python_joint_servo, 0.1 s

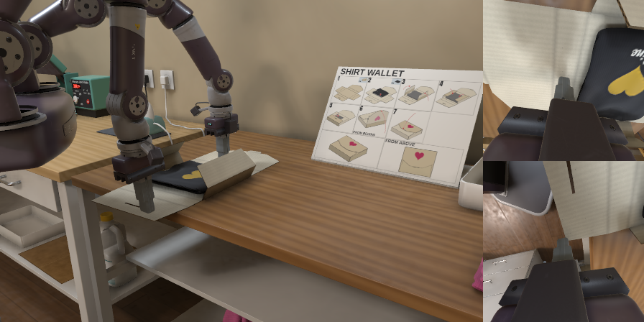R joints -31 28 43 117 1 -13 -91, 276 -58 38, 7 4 -100, 84 53 8, 0. L joints 7 59 12 78 0 30 -64, 524 244 34, 0 0 -100, -84 -54 0, 0. Torso joints 753. Base. Camera 235 -951 397, 26 92 -29, 96 -29 -4
right.servo_j([-0.549, 0.497, 0.746, 2.042, 0.015, -0.226, -1.596])
right.gripper.move(0.000)
left.servo_j([0.115, 1.038, 0.211, 1.362, -0.008, 0.528, -1.109])
left.gripper.move(0.000)
torso.move(0.753)
base.move(0.000, 0.000, 0.000)

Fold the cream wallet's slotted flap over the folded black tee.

right.servo_j([-0.654, 0.540, 0.809, 2.032, -0.002, -0.326, -1.579])
left.servo_j([0.045, 1.133, 0.178, 1.248, 0.001, 0.575, -0.951])
